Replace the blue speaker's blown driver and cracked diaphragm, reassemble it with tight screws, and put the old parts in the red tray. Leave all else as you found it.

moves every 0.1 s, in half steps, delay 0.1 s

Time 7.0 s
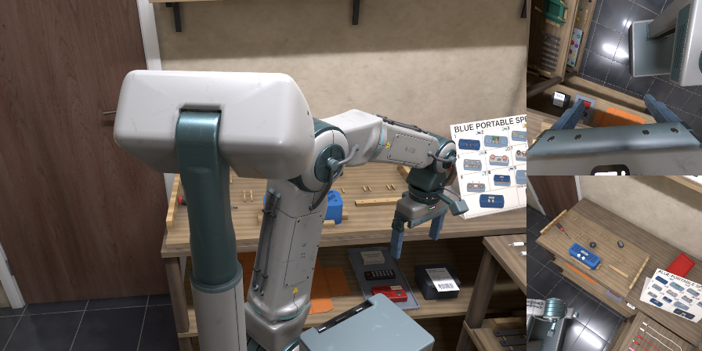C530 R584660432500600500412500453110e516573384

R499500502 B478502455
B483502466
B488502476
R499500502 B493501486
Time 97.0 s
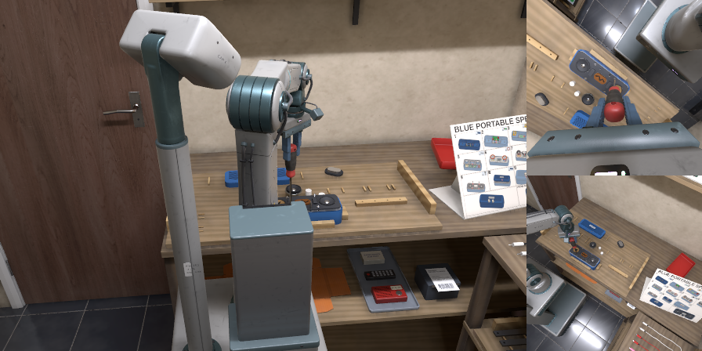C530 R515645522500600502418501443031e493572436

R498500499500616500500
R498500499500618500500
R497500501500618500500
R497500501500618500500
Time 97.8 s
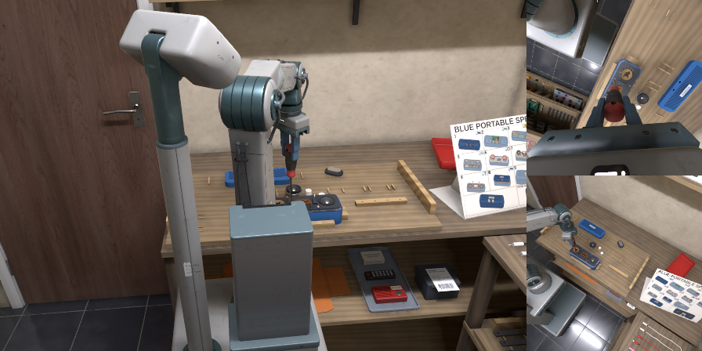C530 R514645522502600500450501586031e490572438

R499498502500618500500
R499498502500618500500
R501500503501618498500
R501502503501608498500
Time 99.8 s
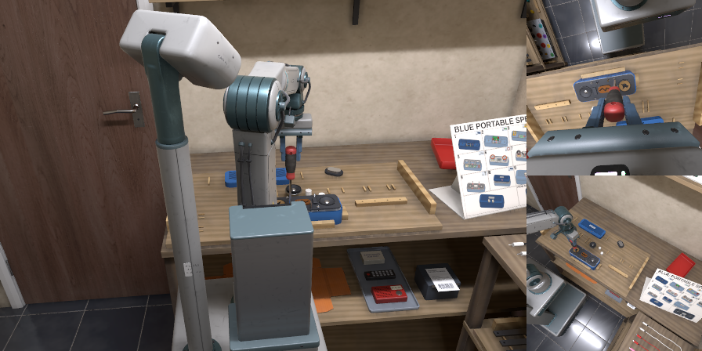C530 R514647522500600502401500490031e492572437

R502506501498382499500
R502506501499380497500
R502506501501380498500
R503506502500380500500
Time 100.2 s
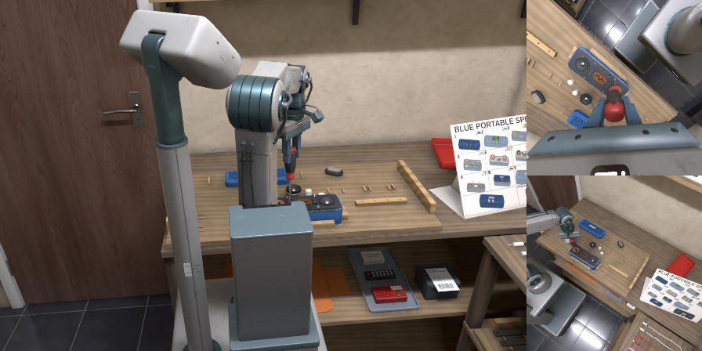C530 R514647522499600502445501417031e494572437

R501506503498380499500
R501506503501382498500
R499506502501382498500
R499506502500388500500
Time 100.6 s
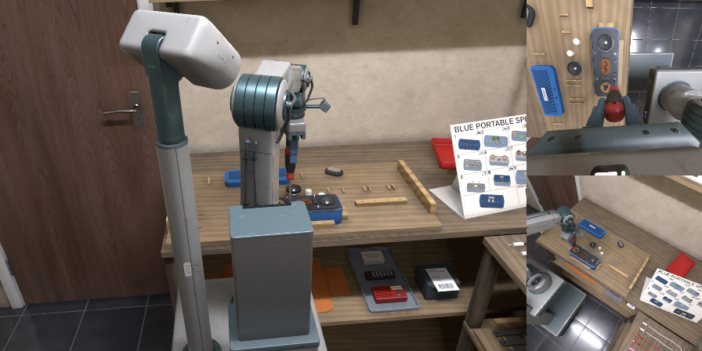C530 R515647523498600500529501404031e495572438

R499506502500430500500
R500506500500474500500
hold
hold
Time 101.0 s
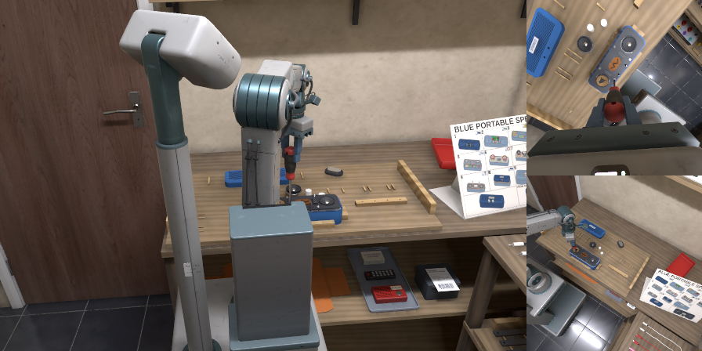C530 R514647523498600499573501432031e496572439

R500494500
R500484500500508500500
R501480498500546500500
R501482498500588500500
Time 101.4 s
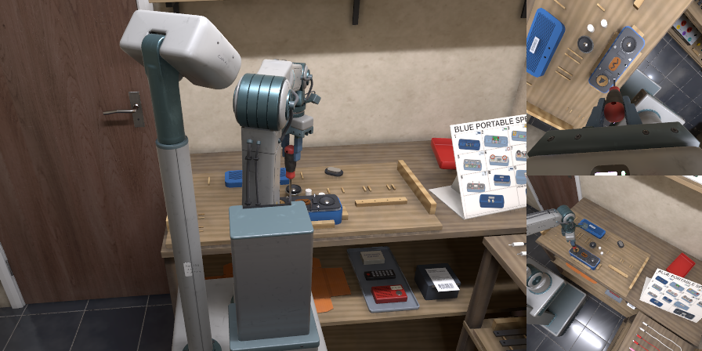C530 R514645523498600499572501430031e496572438

R503486499500608500500
R504486498498612499500
R509488497498614499500
R516490499500612500500
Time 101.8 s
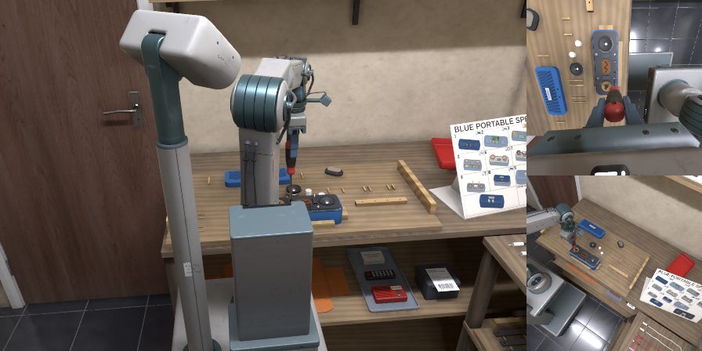C530 R515642523498600500506501400031e495572437

R521494498500612500500
R524496497500612500500
R527498499500614500500
R529500500500614500500
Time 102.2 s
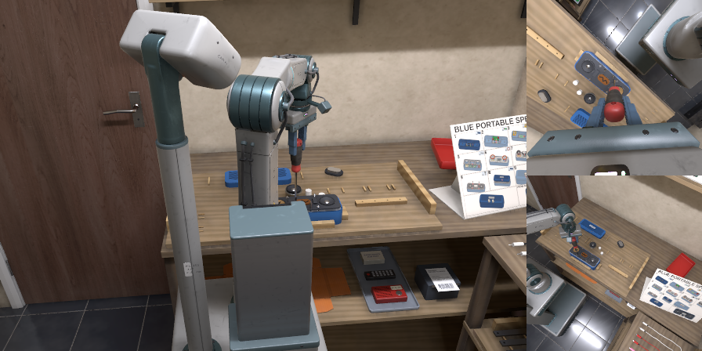C530 R519640522499600502429501429031e494572437

R530500499500612500500
R531498497500612500500
R532498500500612500500
R530500502498612499500
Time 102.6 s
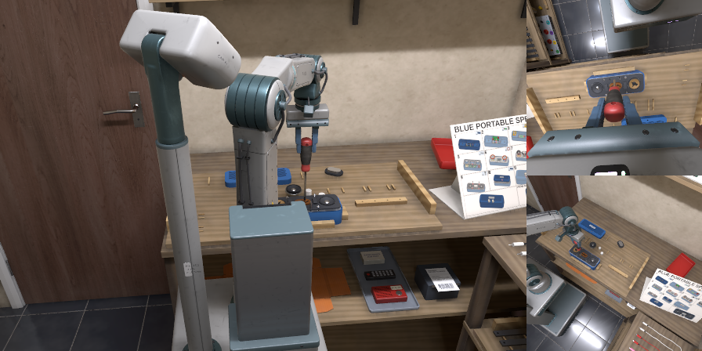C530 R527640522501600502401500517031e493572440

R529500500500612500500
R527498499500614500500
R523498501500614500500
R519500504500612500500
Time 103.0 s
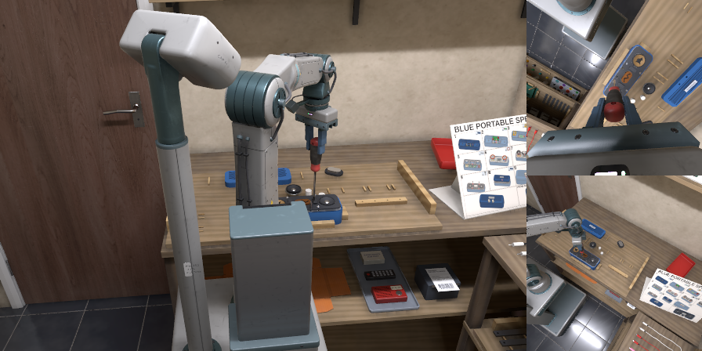C530 R533640522502600500448501585031e493572443

R516502501500612500500
R512506501500612500500
R505510503501612498500
R502510504501612498500
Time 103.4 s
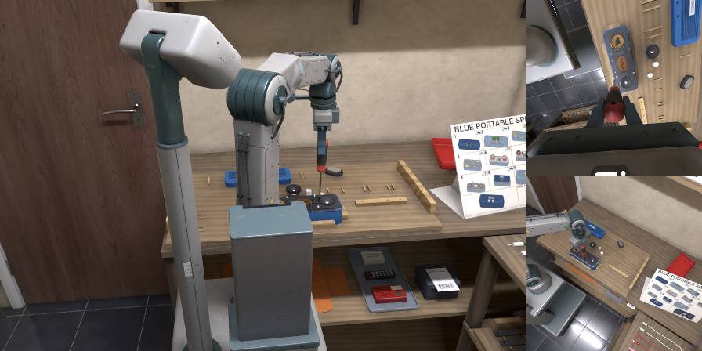C530 R536641522501600499519501598031e494572445

R502510501500614500500
R502510501500606500500
R500506500500566500500
R500502500
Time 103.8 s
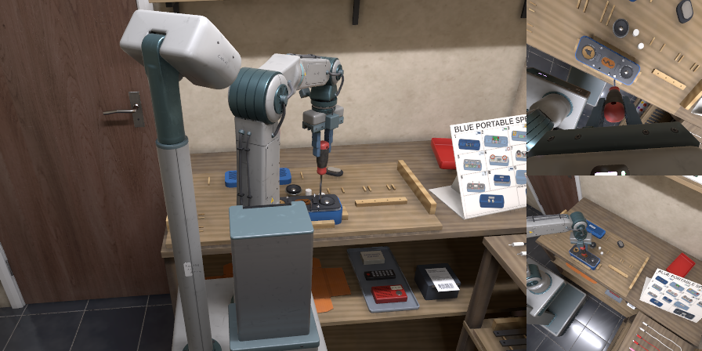C530 R536643523501600498585501552031e494572447

hold
R500500500500500500500
hold
R500500500
R498504506
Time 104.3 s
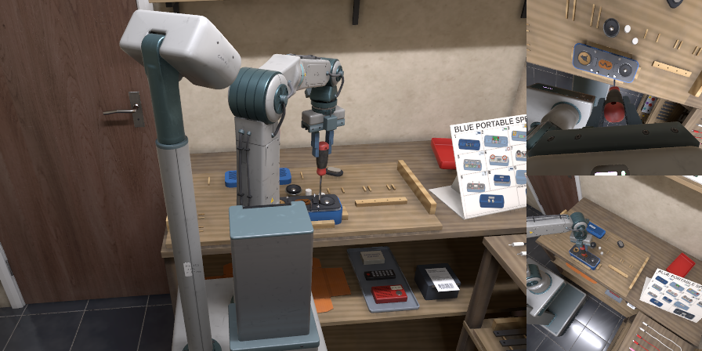C530 R536643523500600498590501543031e494572447

R496506509
R496508509
R498510503
R500516500
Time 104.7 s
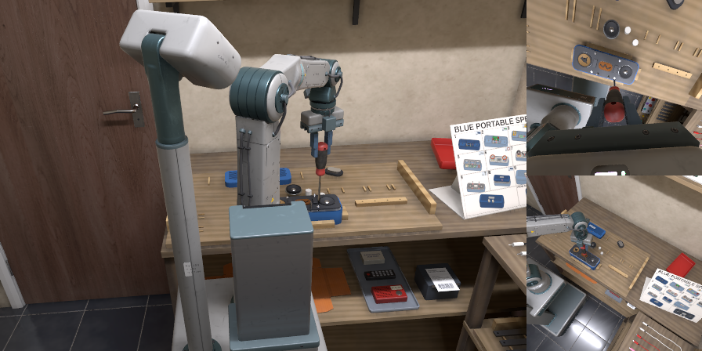C530 R535645524500600498590501544031e495572448

R500518500500492500500
R500514500500452500500
R498508499500406500500
R499506497500384500500
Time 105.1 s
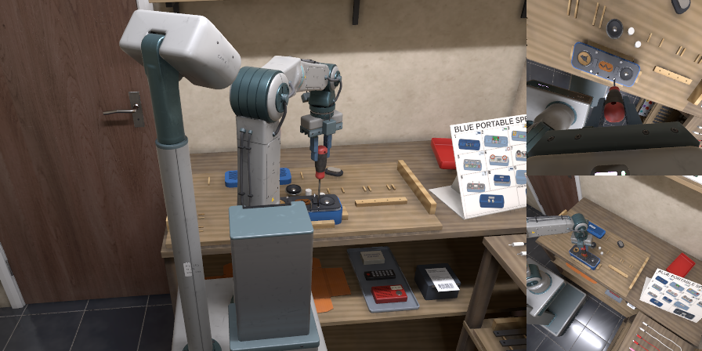C530 R535647524501600498583500556031e495572448

R501506498500380500500
R501506498500380500500
R501506498498378499500
R501506498498378499500
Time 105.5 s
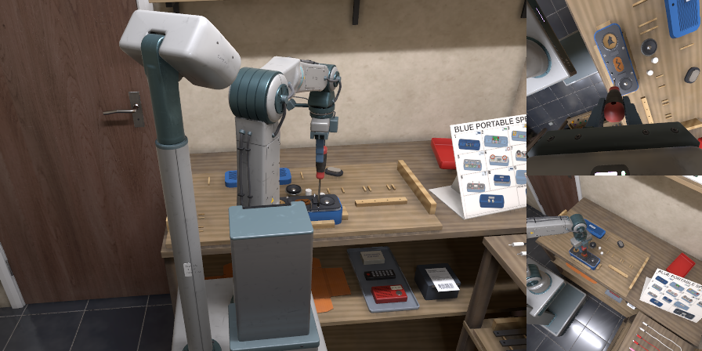C530 R535647524502600500510500600031e494572447

R501504498498380499500
R503504499498380499500
R503504499498380499500
R503504499500380500500
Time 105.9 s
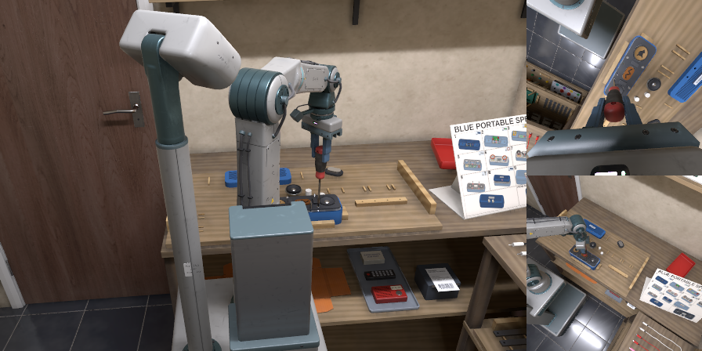C530 R536648524501600502421500561031e495572446

R503504499500378500500
R503504499499378497500
R502504501499380497500
R502504501498380499500
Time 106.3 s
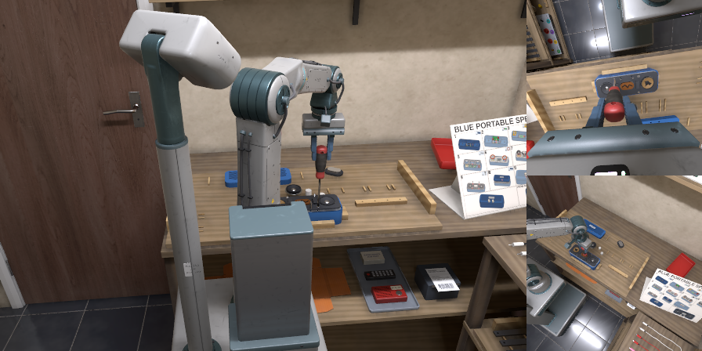C530 R536647524500600502401500486031e495572446

R502504501500380500500
R502504501501380498500
R502504501501380498500
R501504503498380499500
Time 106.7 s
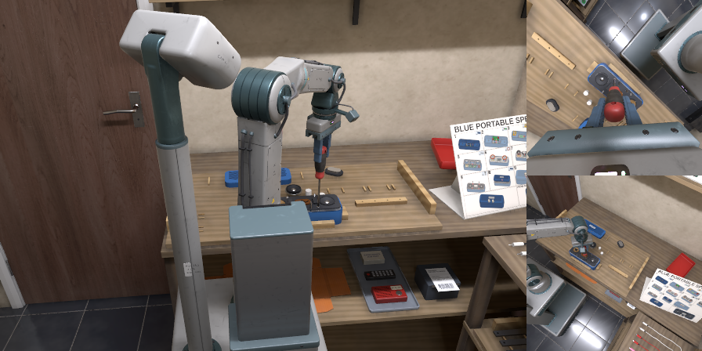C530 R536647524498600502459501409031e496572447

R501504503500380500500
R499504502501380498500
R499504502501388498500
R499504502500428500500
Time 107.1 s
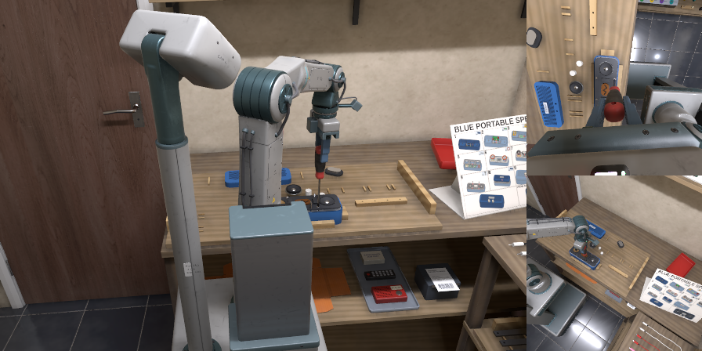C530 R536647524498600500545500410031e496572448

hold
hold
hold
R500494500
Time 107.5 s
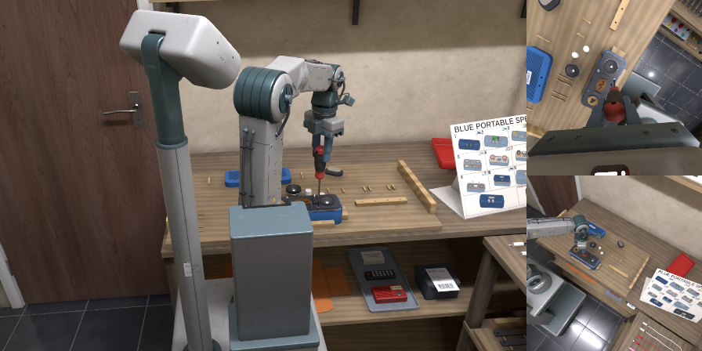C530 R536647524498600499562500422031e496572448

R500486500500508500500
R500484500500548500500
R501492498500592500500
R501498498500614500500
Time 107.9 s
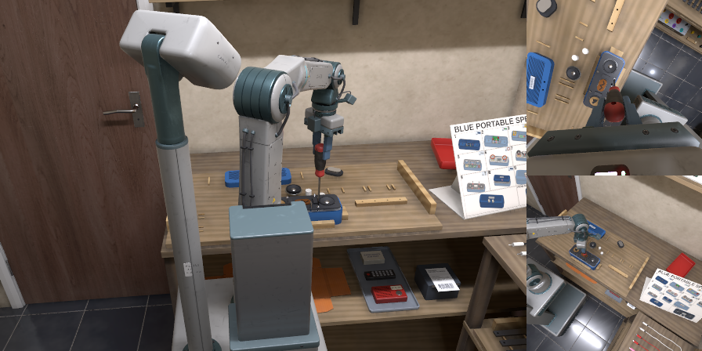C530 R536645524498600500541501409031e496572447

R501500498500618500500
R501500498498616499500
R498500499498616499500
R498500499500618500500
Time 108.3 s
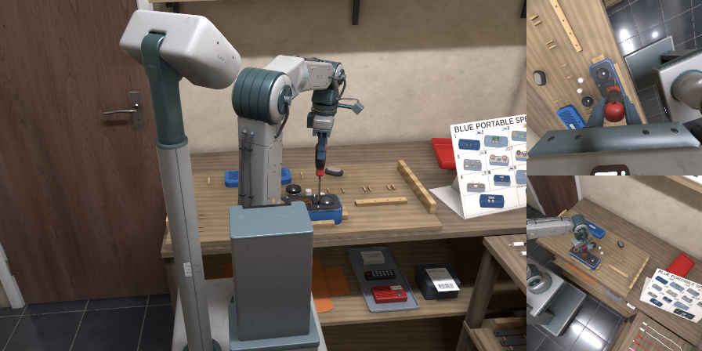C530 R536645524499600501457500410031e496572446

R499500497500618500500
R498500499500616500500
R498500499500616500500
R498498499500618500500
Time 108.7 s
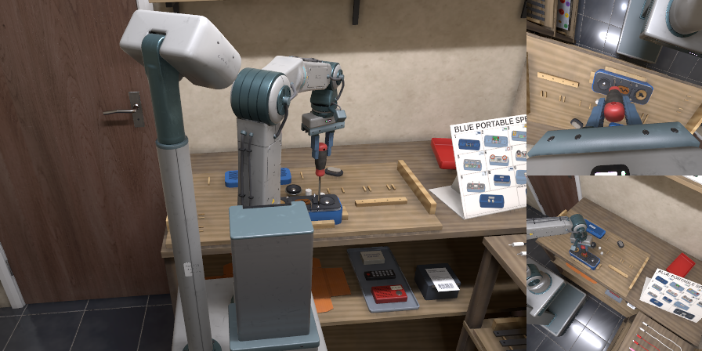C530 R536645524500600502403501476031e495572445

R498498499500618500500
R500500500500618500500
R500500500500618500500
R499500502500616500500
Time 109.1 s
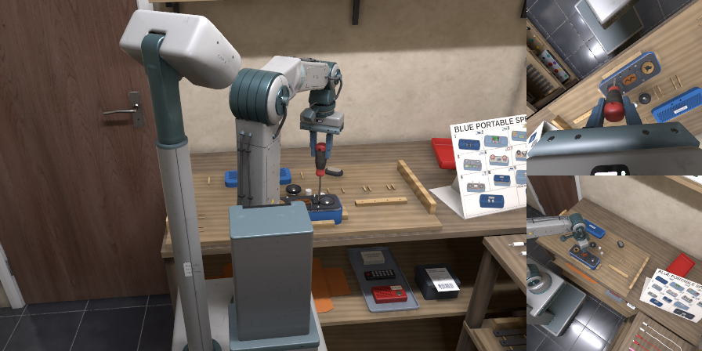C530 R536645523502600501414501551031e495572445

R497500501500616500500
R499500502500618500500
R499498502500618500500
R499498502500618500500
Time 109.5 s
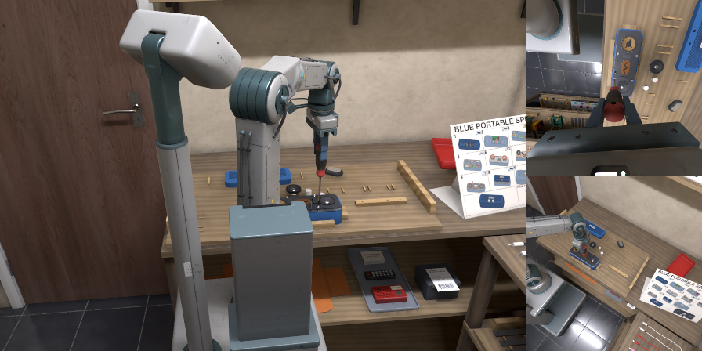C530 R535645524502600499495501600031e495572447

R499500502500618500500
R501500503500618500500
R501502503501608498500
R502510501501568498500
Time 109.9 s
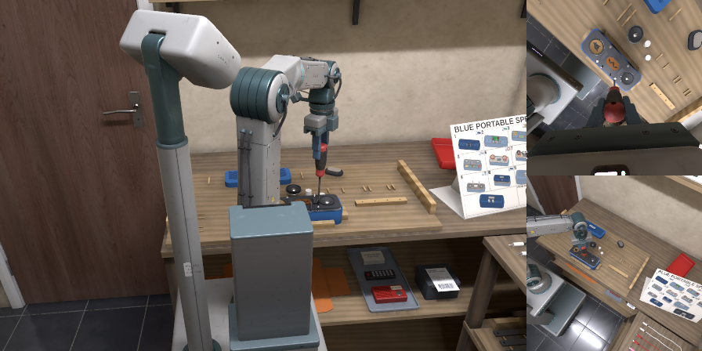C530 R535645524501600498574501567031e495572448

R500518500500516500500
R500514500500456500500
R499504497500408500500
R499504497500386500500
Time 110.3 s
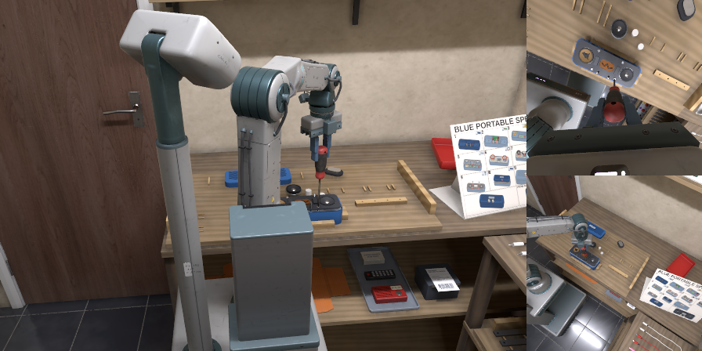C530 R535647524501600498571500570031e495572448

R501504498500380500500
R501504498500380500500
R501504498500382500500
R501504498500382500500
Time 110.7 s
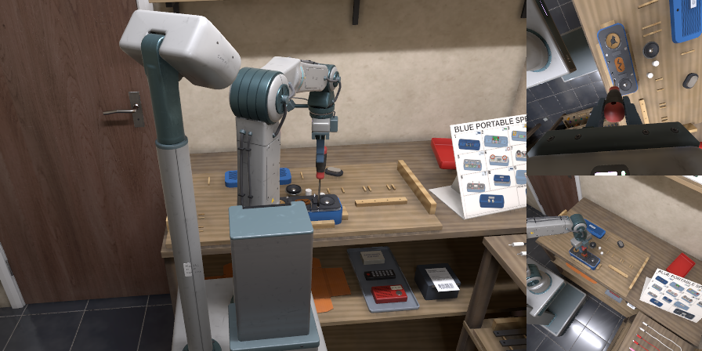C530 R535647524502600500502500600031e495572447

R501504498498380499500
R501504498498380499500
R503504499498380499500
R503504499498380499500
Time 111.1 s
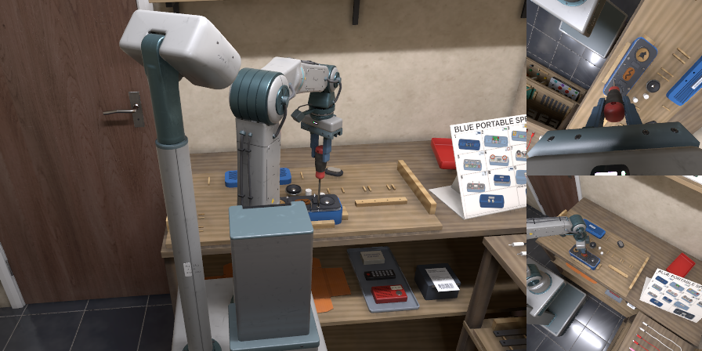C530 R535647524502600502425500566031e495572445

R503504499498380499500e497500505
R503504499500380500500
R503504499500382500500
R502504501498382499500
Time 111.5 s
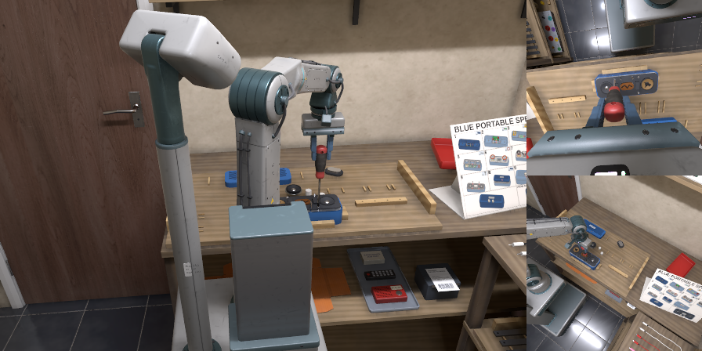C530 R536647524499600502404500472031e495572446

R502504501499380497500
R502504501501380498500
R502504501500380500500
R501504503498380499500
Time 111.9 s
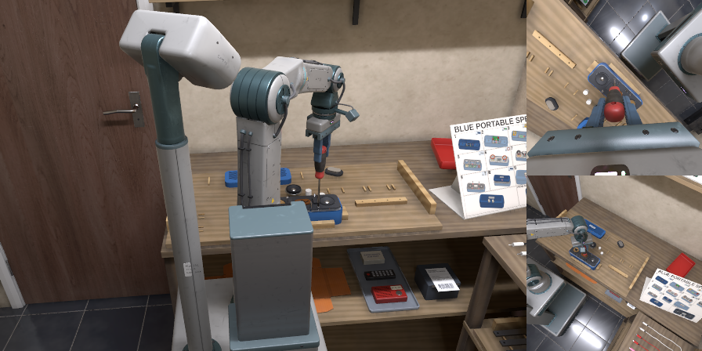C530 R536647524498600502460501408031e495572447

R501504503501380498500
R500504500501382498500
R499504502501390498500
R501504503500430500500
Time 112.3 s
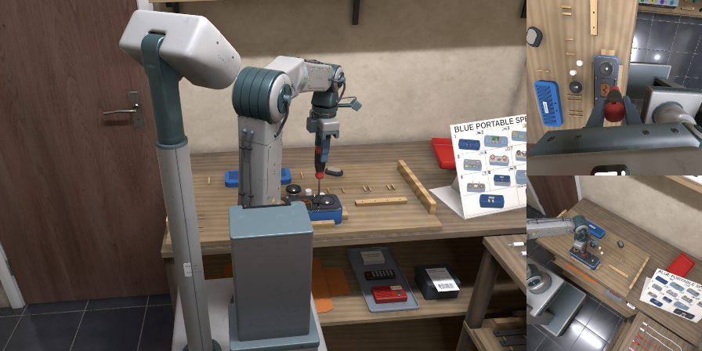C530 R536647524498600500535501406031e496572448

R502504501500472500500
hold
hold
R500494500
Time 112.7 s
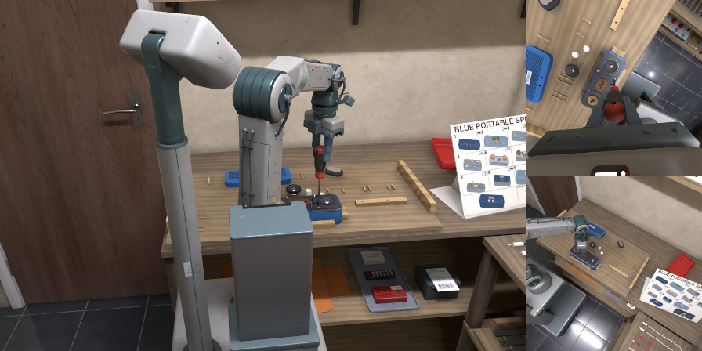C530 R536647524498600499562501422031e496572448

R500486500500508500500
R500486500500548500500
R501492498500592500500
R501498498500612500500
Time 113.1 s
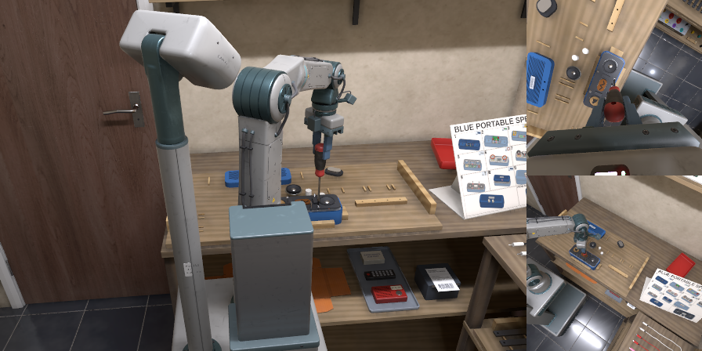C530 R536645524498600499550501413031e496572448

R501500498498616499500
R501500498498618499500
R501500498500618500500
R499500497500618500500
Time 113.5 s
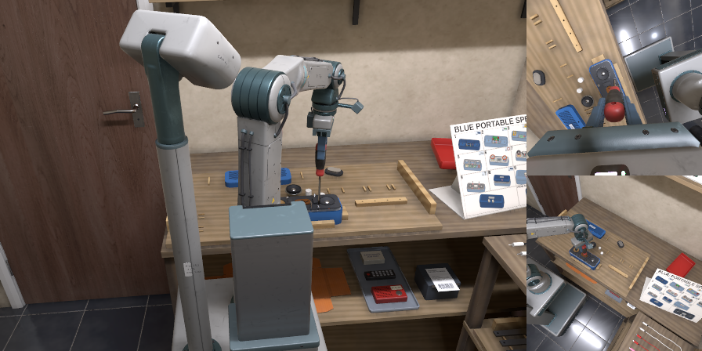C530 R536645524499600501456500410031e495572446

R498500499500618500500
R498500499500616500500
R498498499500616500500
R498498499500618500500
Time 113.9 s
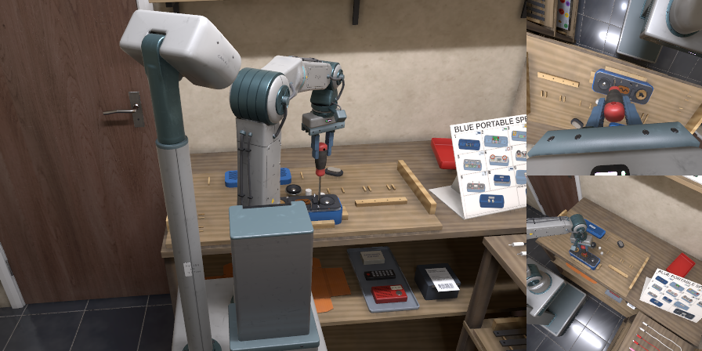C530 R536645524500600502403501476031e495572445

R498500499500618500500
R497500501500618500500
R497500501500618500500
R499500502500618500500
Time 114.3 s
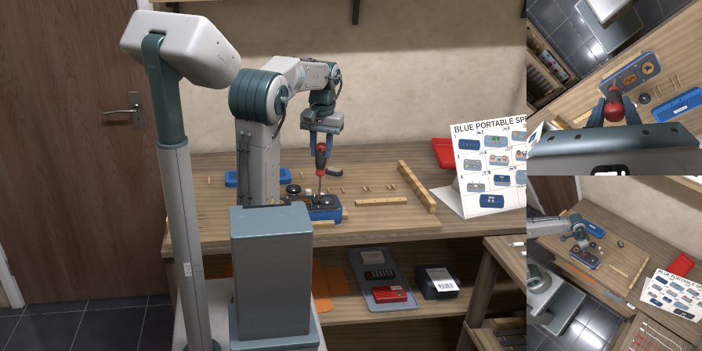C530 R536645523502600501414501551031e494572445

R499498502500616500500
R499498502500616500500
R499500502500618500500
R500500500502618501500
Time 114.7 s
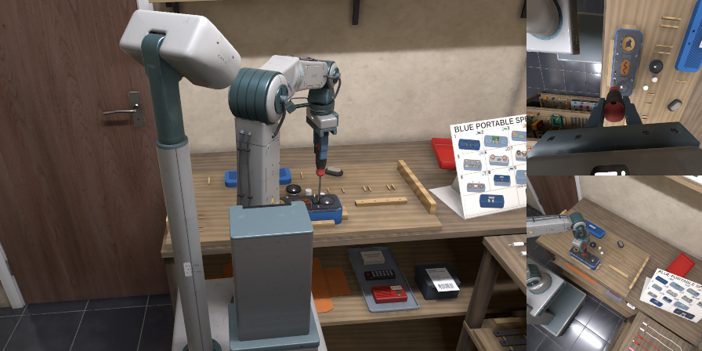C530 R535645524502600499484501599031e494572446

R502500501502618501500
R502500501500618500500
R501502503498608499500
R499510502500568500500
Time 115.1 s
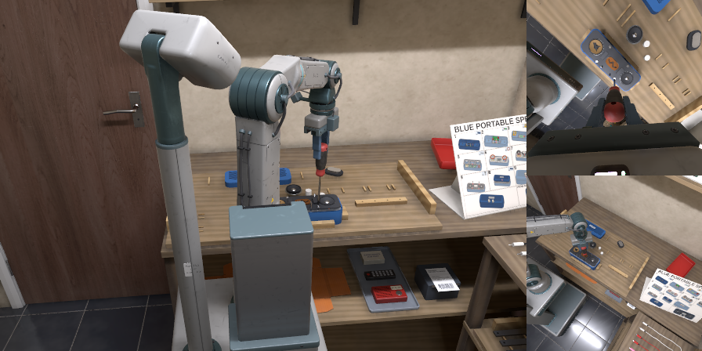C530 R536645524501600499567501575031e494572448

R500518500500516500500
R501514498500456500500
R498506499500408500500
R499504497500386500500
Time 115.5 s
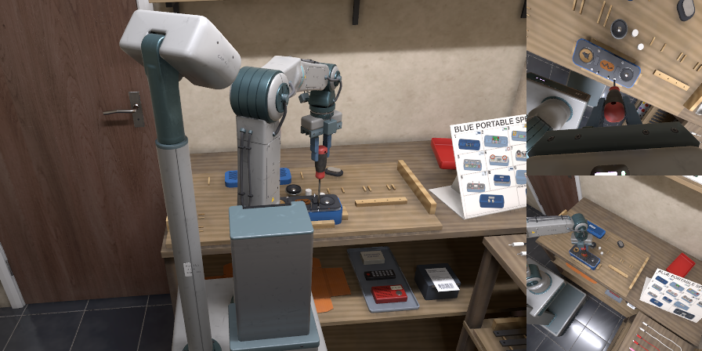C530 R535647524501600498577501563031e495572448

R499504497500380500500
R501504498500380500500
R501504498498380499500
R501504498498382499500
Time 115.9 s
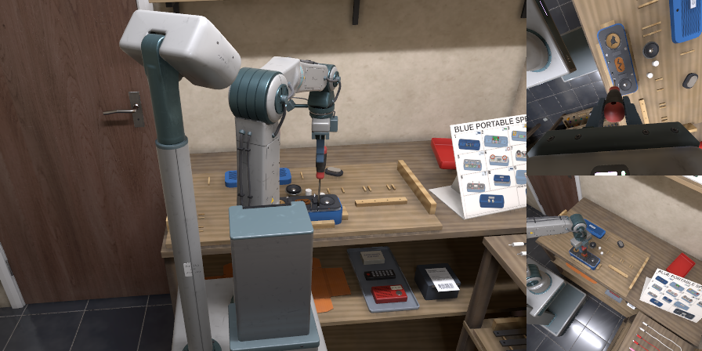C530 R535647524502600500502500600031e494572447

R501504498500382500500
R503504499500380500500
R503504499498380499500
R503504499498380499500
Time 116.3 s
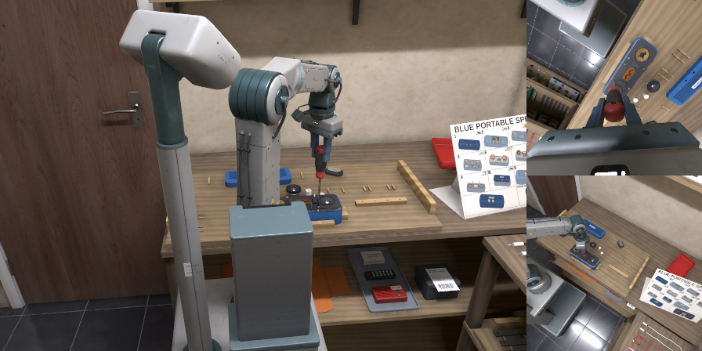C530 R536647524501600502418500557031e495572446

R503504499498380499500
R503504499500380500500
R502504501498380499500
R502504501499382497500
